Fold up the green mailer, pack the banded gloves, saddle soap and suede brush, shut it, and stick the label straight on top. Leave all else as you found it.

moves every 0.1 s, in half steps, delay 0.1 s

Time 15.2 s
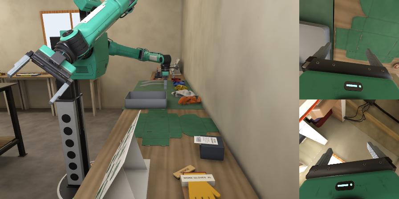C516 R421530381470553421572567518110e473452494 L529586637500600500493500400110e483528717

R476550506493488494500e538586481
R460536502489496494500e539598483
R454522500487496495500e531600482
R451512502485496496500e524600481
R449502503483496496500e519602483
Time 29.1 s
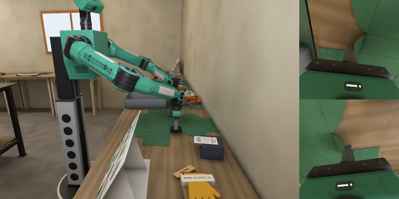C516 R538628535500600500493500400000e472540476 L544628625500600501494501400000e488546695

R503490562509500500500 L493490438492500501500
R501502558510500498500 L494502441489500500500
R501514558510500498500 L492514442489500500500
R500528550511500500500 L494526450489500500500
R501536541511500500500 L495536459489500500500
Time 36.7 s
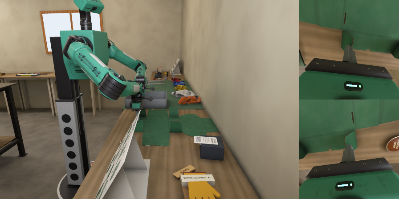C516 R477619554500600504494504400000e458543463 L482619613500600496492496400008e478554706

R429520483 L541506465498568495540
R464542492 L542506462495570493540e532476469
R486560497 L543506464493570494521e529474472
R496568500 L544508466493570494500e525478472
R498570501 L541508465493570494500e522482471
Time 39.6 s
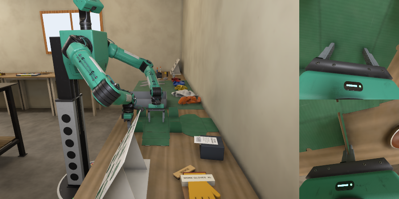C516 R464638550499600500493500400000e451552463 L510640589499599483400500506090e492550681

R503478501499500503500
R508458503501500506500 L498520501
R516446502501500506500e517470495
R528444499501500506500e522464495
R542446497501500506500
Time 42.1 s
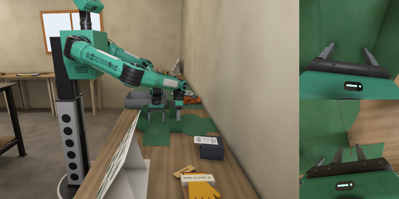C516 R543620545499600500493500400040e478537484 L510640589499599483400500506090e492550681

R501558502501498497460
R497538499
hold
hold
L496520502
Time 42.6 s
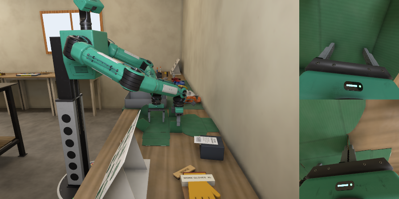C516 R543628545500600501494501400002e477542486 L510640589499599483400500506090e492550681

hold
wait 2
R493490499497500499507
R485480500498500496500
R473472503498500496500
R464470503498500496507
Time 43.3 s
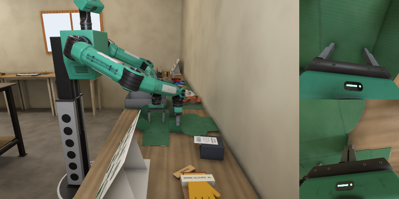C516 R542627545502600500494501400003e476541484 L510640589499599483400500507090e492550681

R454472505500500496500e486482469
R443478505499498494500
R436486508499498494500
R430498509500498496500
R430512509500498496500
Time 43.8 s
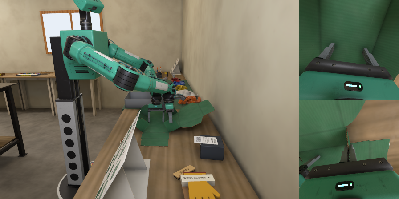C516 R530622545511599499493500400003e471538474 L510640589498599483400500508090e492550681

R436522508500498496500
R444530507501498497500
R453534507499496498500
R463534505499496498500e493512499
R471532504500498500500
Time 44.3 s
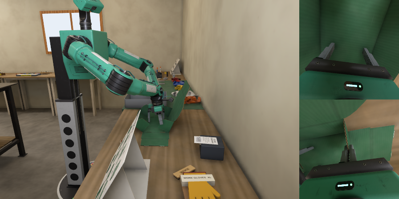C516 R516626546518598499493500400003e465542469 L510640589499598483400500508090e492550681

R482524504
R491514504
hold
hold
R492510501501500502490 L493488503
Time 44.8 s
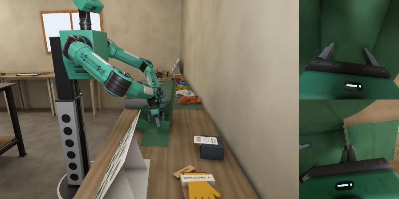C516 R512630547519598499493500400003e464543469 L510640589499598483400500508090e492550681

R485514500 L482460508497496499460
R482514499498500501500 L461444526488500498460
R482512499498502501500 L437450551483502501460e475478594
R485510500 L424472570478502501466e456486611
L425494574477500503500
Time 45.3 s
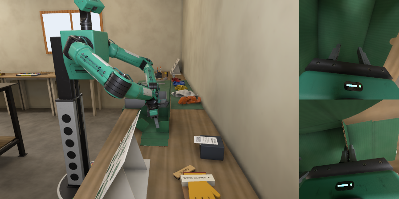C516 R510632546520598499492501400003e462544468 L502631594499597476400501508046e489546694

R494506501 L446514556486500502500
L476522530
L506522508
L534518498
L550516495
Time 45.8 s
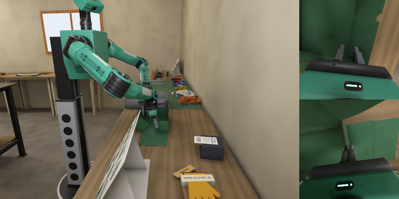C516 R510632547520598499492500400002e462544468 L492633606498594466400501508031e480547710

L559518496
L561520495
L560520493
L552520495
L542518497e514502477
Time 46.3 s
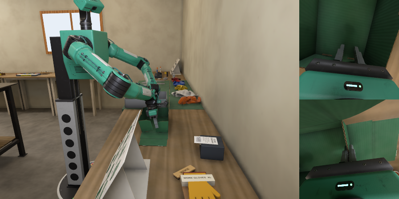C516 R510632547520598499492500400002e462544468 L508638605498594466400500508031e484548703

L527520497
R497506499501500502522 L514522498
R497504499
R500500500
R502488499498500501500
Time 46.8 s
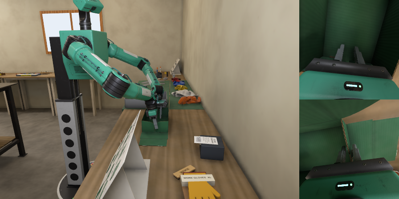C516 R509632546520598499492501400024e462545468 L513639605498594466400500508031e485547701

R500472500
R500438500
R498414496e502456480
R483426475
R465456450500500500476 L504522500
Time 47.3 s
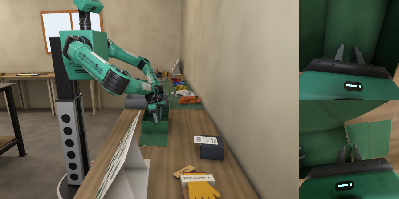C516 R509620546520598499492500400024e462539465 L513639605497594466400500508031e485547700

R452486425499500503500 L503522501
R451510408496500506500
R464530398493500514500e442478453
R480542395489500520500e463480470
R492546397487502521500e474488481
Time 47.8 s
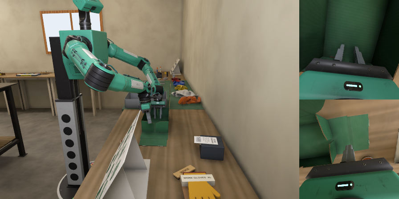C516 R498617525515599496492497400000e447532450 L513639604497594466400500508031e485547700

R493548403487502521500e482496488
R493552424489502516500e492506497
R496556451493500509500
R498558475
R500556491
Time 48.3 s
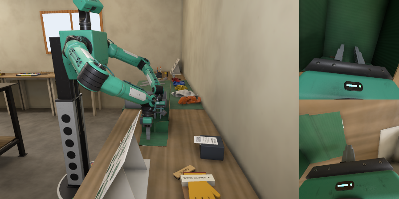C516 R496633501499599486492486401000e443533448 L513639604497594466400500508031e485547701

R499544498
R500528500
R501514502
hold
hold
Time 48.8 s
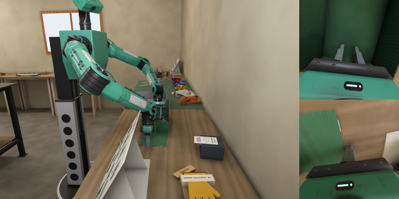C516 R496641500499599486492486401000e444536450 L513639604498594466400500508031e485547700

R497506508
R493506514
R490504522
R488502527
R492488521499504503500
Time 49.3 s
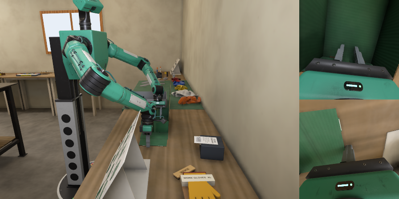C516 R495641501499599485492485401000e444536450 L513639604497594466400500508031e485547701

R495472519496504502500
R502458521494502501500e518484505
R502456525491502500500
R503456531489502500500
R503460538492500501500
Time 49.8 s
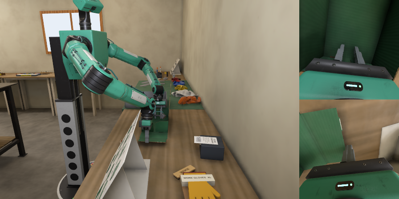C516 R494634503498597478490477403000e447534451 L514639605498594467400501508031e486547700

R505464541492500501500
R505468546492500501500
R505474550494500501500
R505482546496500500500
R500496504508500499500
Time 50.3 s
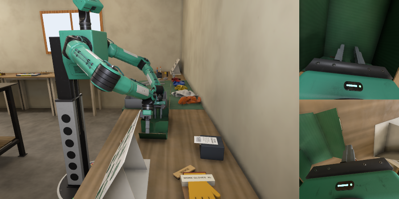C516 R495623512496594465491465407000e456534457 L514639605498594467400501508031e486547700

R495512459524500496500
R492542436533500495500e423484444
R492564442533500495500
R497572469529500496500
R499564494523500499500
